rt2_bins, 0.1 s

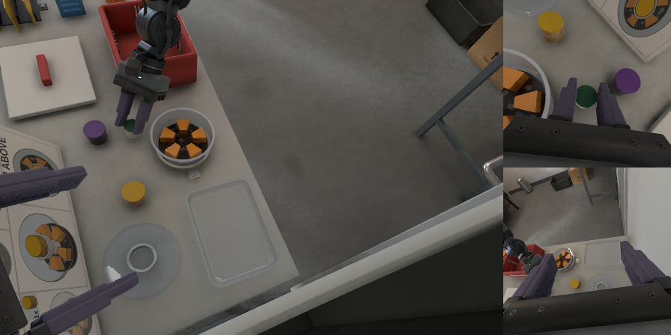R 375 106 1193, -22 81 -55, 97 15 -17, 94. L 45 171 856, 48 -50 -72, -72 -69 -1, 31. Camera 485 156 1497, -36 31 -88, 39 91 16

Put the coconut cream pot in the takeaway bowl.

0 128 128 128 128 128 128 0 128 129 142 128 128 130 184
